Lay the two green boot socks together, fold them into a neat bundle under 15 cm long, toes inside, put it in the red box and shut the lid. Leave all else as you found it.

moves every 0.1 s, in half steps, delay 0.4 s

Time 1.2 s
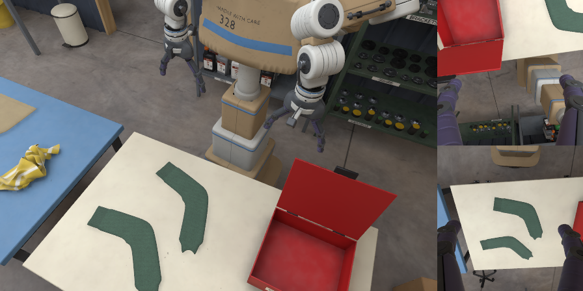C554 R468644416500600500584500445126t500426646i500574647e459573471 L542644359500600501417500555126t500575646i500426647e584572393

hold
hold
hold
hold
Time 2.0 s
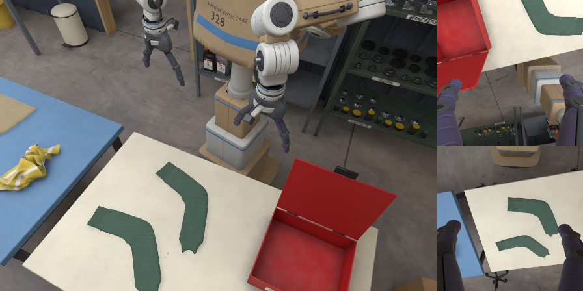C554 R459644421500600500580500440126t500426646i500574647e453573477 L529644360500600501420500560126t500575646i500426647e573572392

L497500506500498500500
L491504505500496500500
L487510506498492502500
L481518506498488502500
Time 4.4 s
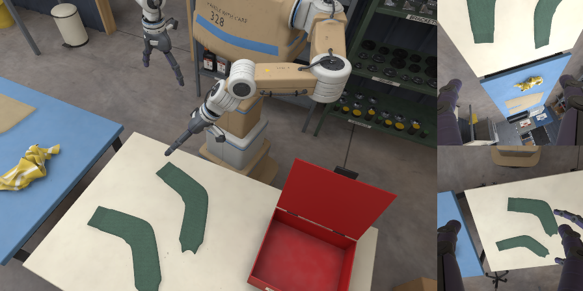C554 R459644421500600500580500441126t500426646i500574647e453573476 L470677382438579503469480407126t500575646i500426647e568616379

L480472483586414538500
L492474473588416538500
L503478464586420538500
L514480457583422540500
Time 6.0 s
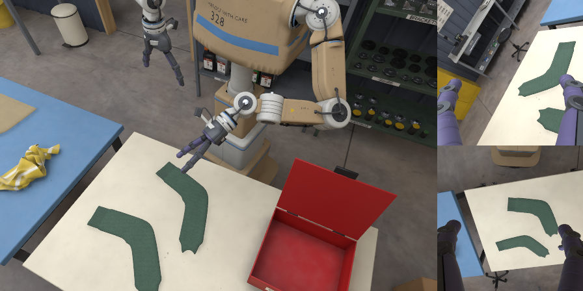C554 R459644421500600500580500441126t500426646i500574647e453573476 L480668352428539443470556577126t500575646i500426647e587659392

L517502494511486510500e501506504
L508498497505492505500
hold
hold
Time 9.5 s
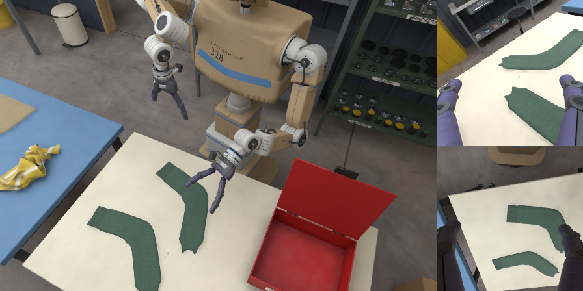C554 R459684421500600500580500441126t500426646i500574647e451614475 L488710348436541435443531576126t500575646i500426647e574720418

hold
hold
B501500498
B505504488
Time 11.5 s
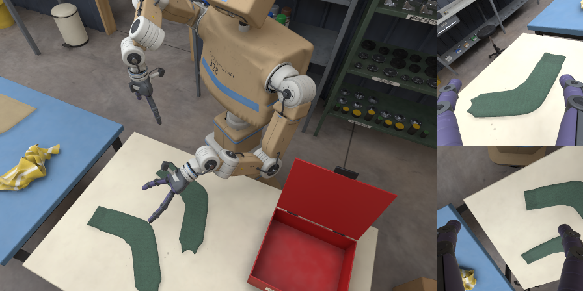C554 R440685421500600500560500420126t500426646i500574647e448615475 L447711342420540456467531589126t500575646i500426647e547723389

hold
Lt500498500i500502500
L498500502502498498500t500495500i500505500
L492506501506494497500t500495500i500505500
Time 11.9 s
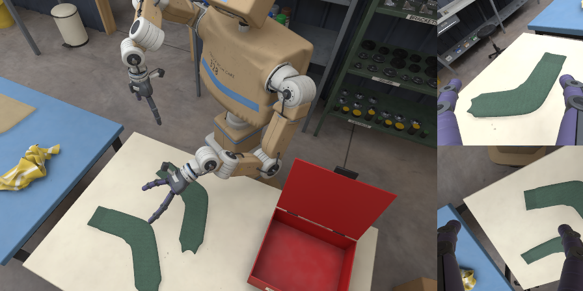C554 R440685421500600500560500420126t500426646i500574647e448615475 L447711342420540456467531589126t500575646i500426647e547723389

L482516498513488496500t500496500i500504500
L476526495517484494500t500496500i500504500
L473532494521480493500t500496501i500508502
L471534494521478491500t500501500i500501500
L471534494521480491500t500493502i500512502
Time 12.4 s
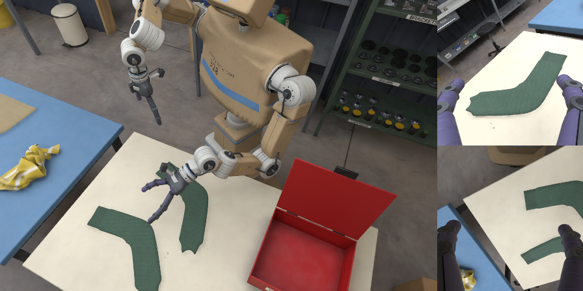C554 R440685421500600500560500420126t500426646i500574647e448615475 L445713342422543455464528589122t500569646i500431647e545722388

L473536494521480491500t500501499i500498499
L473538494521480491500t500493501i500510501
L473538494521480493500t500503498i500494498
L471540492521480493500t500502499
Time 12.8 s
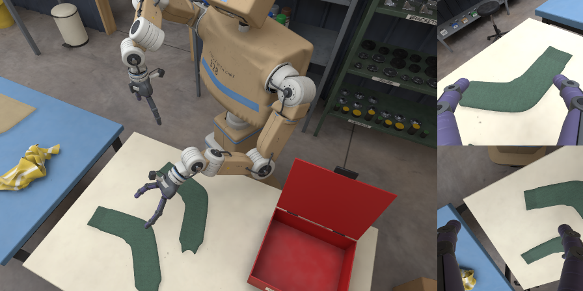C554 R440685421500600500560500420126t500426646i500574647e448615475 L439721339432555452452517586114t500567647i500436648e537717385

L473540492521480493500t500504499
L473548490517484494500
L475560489509492495500
L481564489504496499500
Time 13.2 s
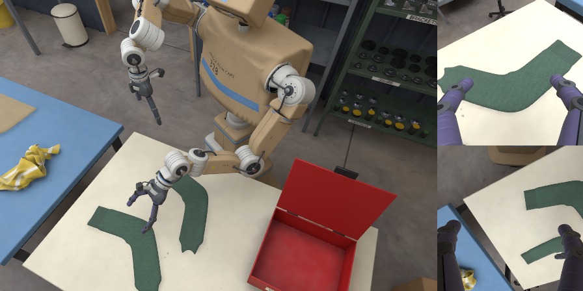C554 R440685421500600500560500420126t500426646i500574647e448615475 L433731337443567453440506580107t500563647i500440648e526711386

L489556492
L495538495
L500520500
L502508502
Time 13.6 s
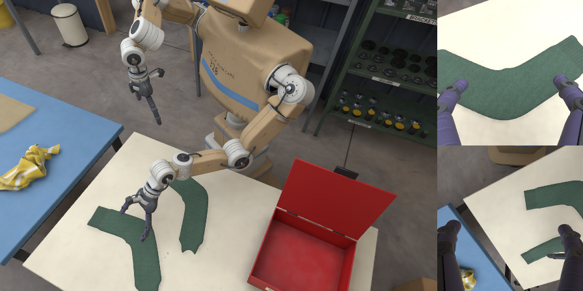C554 R440685421500600500560500420126t500426646i500574647e448615475 L427744334451574455433500574115t500566646i500435646e518705388

L502504502
L502502502
L502500502
L502500502
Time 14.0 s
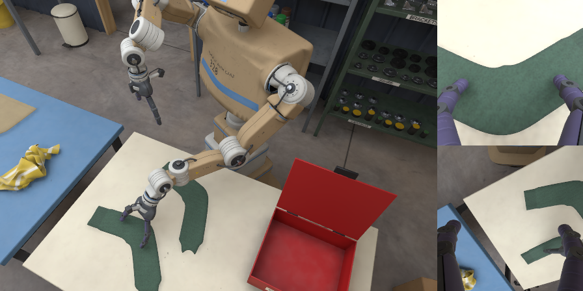C554 R440685421500600500560500420126t500426646i500574647e448615475 L426751333450574455433500574115t500566646i500435646e517704388

L504500503
L505500507
L507502511
L509502519500502498500
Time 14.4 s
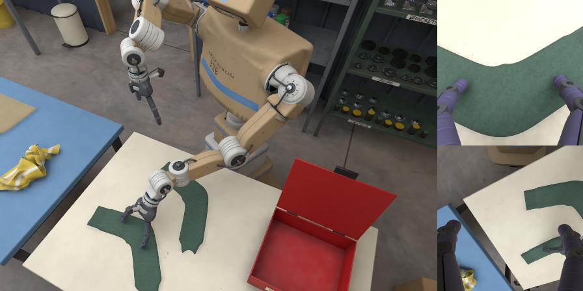C554 R440685421500600500560500420126t500426646i500574647e448615475 L425753333450574455433500574115t500566646i500435646e516704388

L512502528500504498500
L517500537500506500500
L522500543500508498500
L526502550500508498500
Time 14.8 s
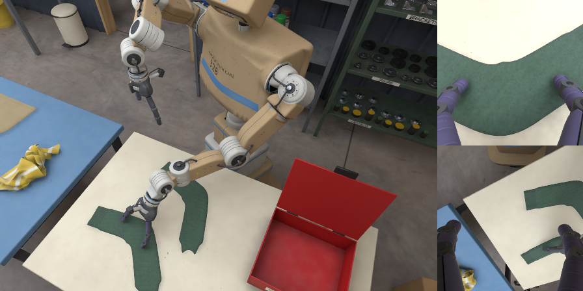C554 R440685421500600500560500420126t500426646i500574647e448615475 L426754334450574455433500574115t500566646i500435646e518706389

L525504554502506498500
L527502556502508498500
L527502556501508496500
L525502552501506496500i500500501
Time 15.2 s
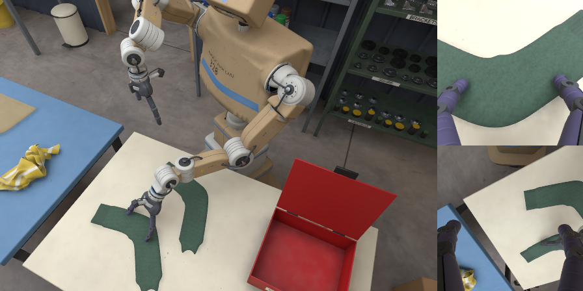C554 R440685421500600500560500420126t500426646i500574647e448615475 L430754343449575458437500577115t500566646i500435646e524713393

L524504550502508498500
L520504543502508498500i500501501
L517504537
L513504526500502498500
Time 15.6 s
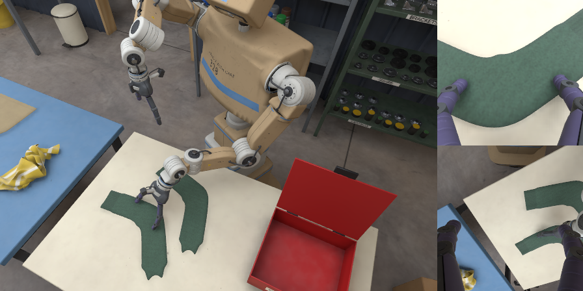C554 R440685421500600500560500420126t500426646i500574647e448615475 L435755355447576461441500581116t500566646i500434646e531718397

L510502517500502498500i500504501
L507502511
hold
hold
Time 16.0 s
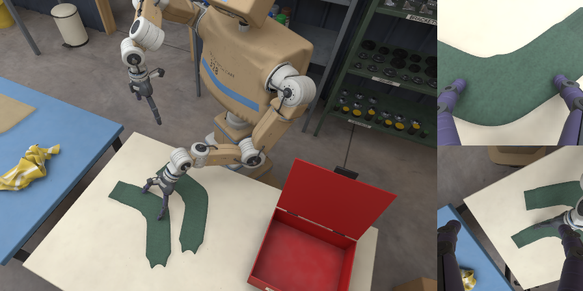C554 R440685421500600500560500420126t500426646i500574647e448615475 L439755363446576464445500583117t500566646i500432646e535721399

R499504504500492502500t500502500i500498500 L502494500i500504501
R496510503501480504500t500512500i500488500e506494501 L502484500t500494500i500507500
R492522503503464508500e508492501 L502462500t500488500i500512500
R489530505502452512500t500510499i500490499 L506444499i500511500
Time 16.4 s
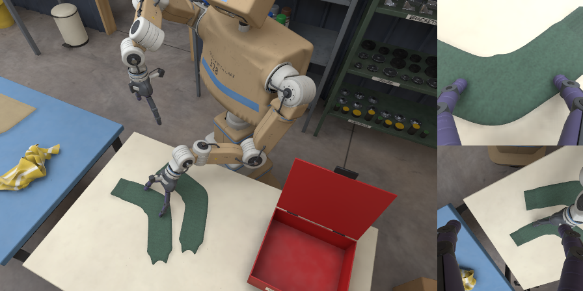C554 R440685421500600500560500420126t500426646i500574647e448615475 L440755365446576465445500584116t500566646i500433647e536721399

R485538504504442515500t500507499i500490499 L520438489500498498500t500493500i500511500
R483542504504438515500t500506500i500489500 L535444477500494498500t500495500i500511500
R486542500506436515500t500505500i500488500 L555460463500488500500t500495500i500511500
R488540498506436515500t500506500i500487500 L573476451500484500500t500494500i500511500
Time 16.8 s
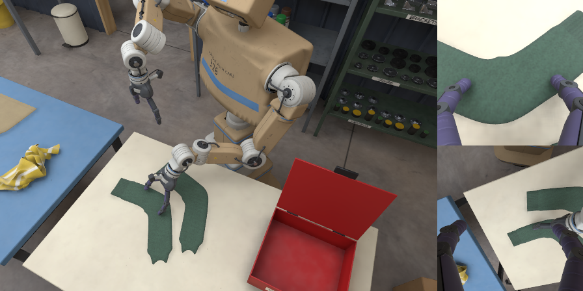C554 R438689421495600502575505434109t500437646i500562647e448614476 L440749365446577465445500584098t500558646i500443647e535720396

R491538495506436513500t500507500i500488500 L584484445500484500500t500492500i500511500
R493538495506436513500t500508500i500488500 L586486443500484500500t500492500i500512500
R495538495506436515500t500508500i500488500e495516491 L586488443500482498500t500492500i500505500
R495536493506434515500t500508500i500495500e489522490 L586488443500482498500t500493500i500505500
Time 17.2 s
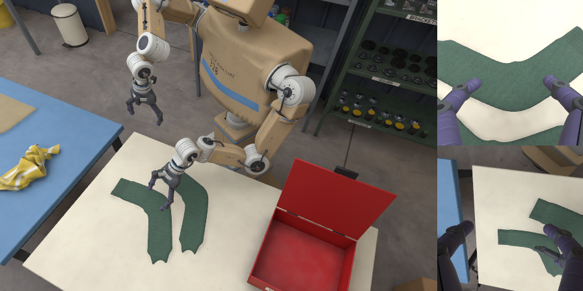C554 R434699421484599501596516476088t500445646i500549647e448616475 L449739358448577462440500580078t500551646i500456647e542720388

R497536492508434513500t500508500i500495500e487526490 L582488444500484498500t500499500
R503534492508436513500t500509500i500497500e485528492 L573490453498486498500t500488498i500521494
R505534493508438515500t500501500i500498500e489526492 L553492465498488500500t500495500i500501500
R505534493508438515500t500508499i500485497e495520491 L533494478500492500500t500495500
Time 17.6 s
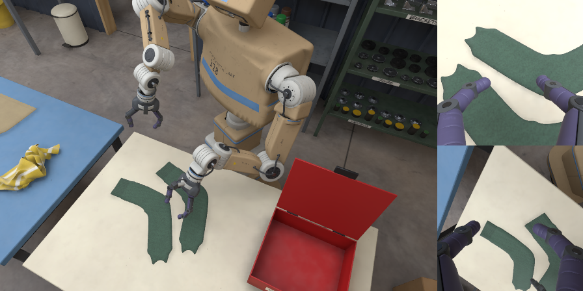C554 R432708419474597496593526525064t500454646i500535647e447619473 L468737346453577456431499572058t500541646i500467647e554722384

R509532491508436515500t500505500i500499500e491522493 L517496492t500499501i500491502
R513530490506436517500e491522493 L506496499498498498500
R517528490506438517500t500502500e489528492
R520526489508438517500e485534494
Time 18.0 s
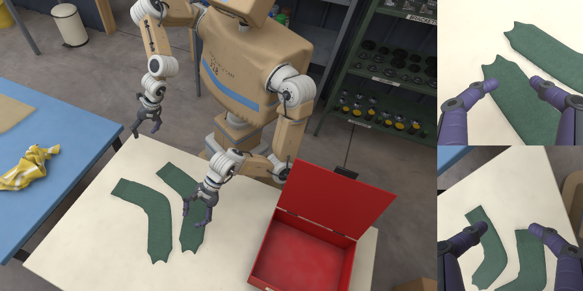C554 R432716416468594488567531568054t500462646i500532647e445624471 L482735336457577452425499566040t500532645i500476645e560723384

R522526489508436519500t500501500i500501500e482538496
R525526491505436521500e486532496
R529524492505438521500e495524493
R531520492505440523500e495526493
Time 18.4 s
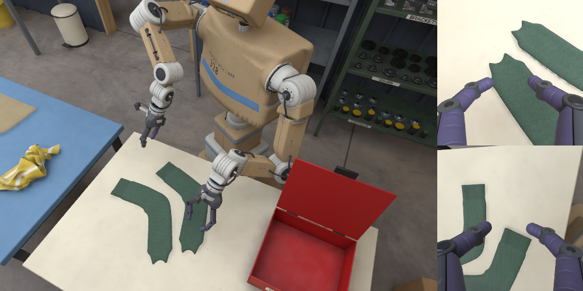C554 R435723413465591477523532592047t500468646i500530647e442630470 L484735335459577452424500565045t500531646i500469647e561722383

R533518492503438523500e490528497
R535518493503438525500e490528499
R539514495502440527500e492530497
R541510495500440526500e492528497
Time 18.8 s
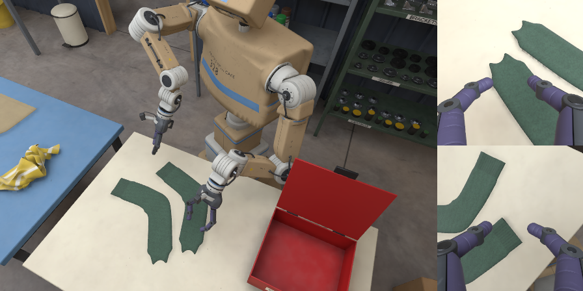C554 R441729410464587465473526593046t500468646i500531647e441636468 L484735335459577452424500565046t500531646i500469647e561722383

R541508495500444526500e488530502
R536508499500450526500e494524499
R528506500499462520500e498516498
R518502500499476510500e492512503
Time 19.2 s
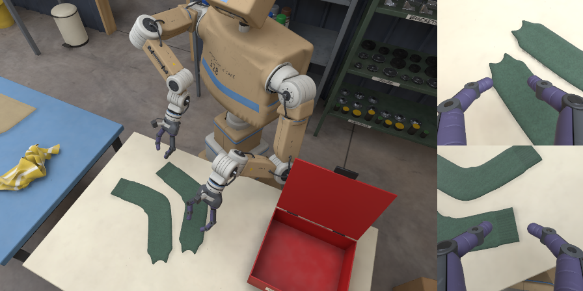C554 R449733407468581451430515570046t500468646i500531647e439641468 L484735335459577452424500565046t500531646i500469647e561722383

R510498501499488504500e492510503
hold
hold
hold
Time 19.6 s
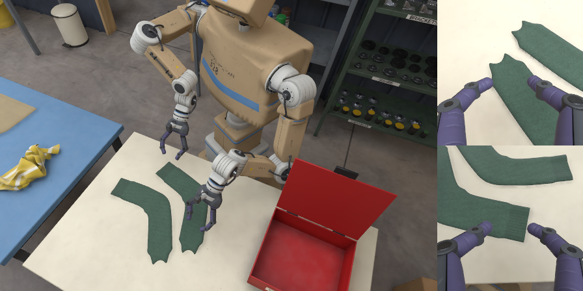C554 R456735406473576441410501543046t500468646i500531647e438645467 L484735335459577452424500565046t500531646i500469647e561722383

R499498504
hold
L500496502
hold
hold
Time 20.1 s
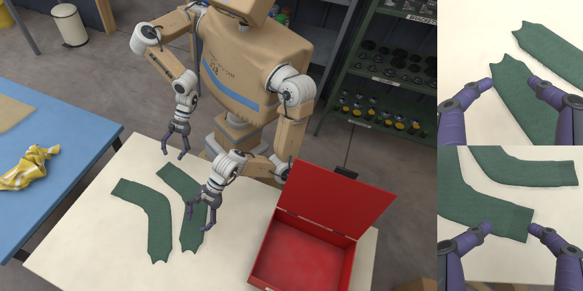C554 R457735406474576440408500540046t500468646i500531647e438646468 L484735335459577452424500565046t500531646i500469647e561722383

hold
R498504500 L498504500502500498500
R495518493 L494518497507500495500
R490540485 L487536492511498491500
R485562476498500502500 L482556485514498486500
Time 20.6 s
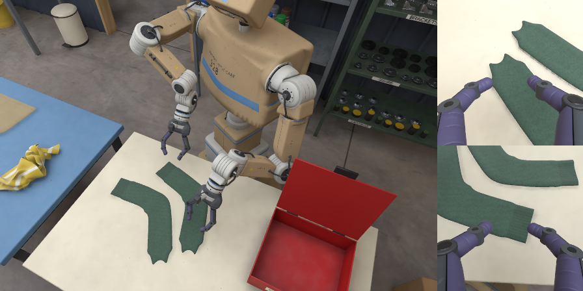C554 R457735406474576440409500540046t500468646i500531647e438646468 L484735335459577452424500565046t500531646i500469647e561722383

R481568475 L482564483516498486500
R485562480 L485560488514498488500
R491548489 L491544495509498491500
R498526498 L498524500
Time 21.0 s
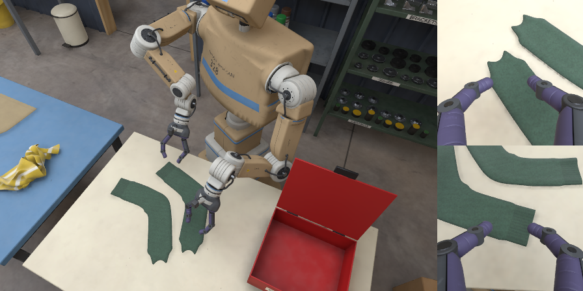C554 R455741403474576440409500541046t500468646i500531647e438653467 L482742333463582457424500564046t500531646i500469647e553723388

R502512502 L500510502500500500500
R502506502 L501508504
L502506502
L502504502t500501500i500499501
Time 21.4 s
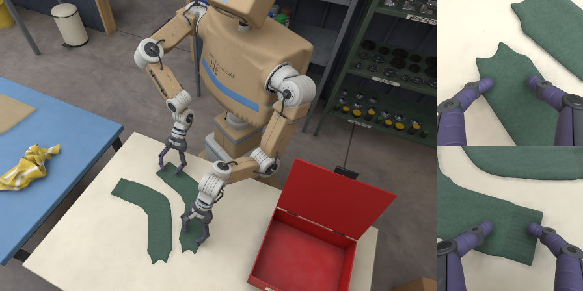C554 R452754399473575440409500541046t500468646i500531647e439661466 L479754331470589464423500564045t500531646i500470646e545723391

R502504502t500505500i500492499 L499502504t500495499i500506499
R504502503t500518495i500474492 Lt500484496i500521494
R506502501t500529489i500459482 L499502504t500474491i500536486
R506500501t500531487i500460479 L499500506t500470487i500541479
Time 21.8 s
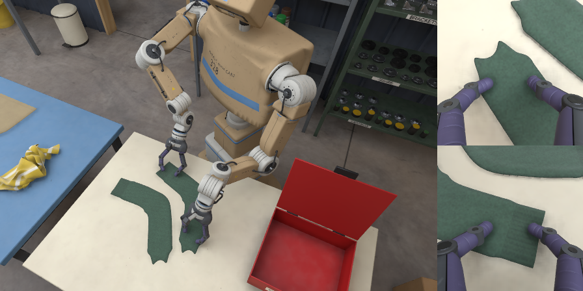C554 R452755399473575439409500541046t500468646i500531646e439661466 L479754331470588464423500564045t500531646i500469646e545723391

R506498501t500520492i500476488 Lt500479491i500527487
R508498501t500513497i500486496 L499496506t500487496i500515495
R506500501t500507499i500492499 L497500506t500489497i500513496
R506502501t500502501i500498502 L497502504t500497500i500502501
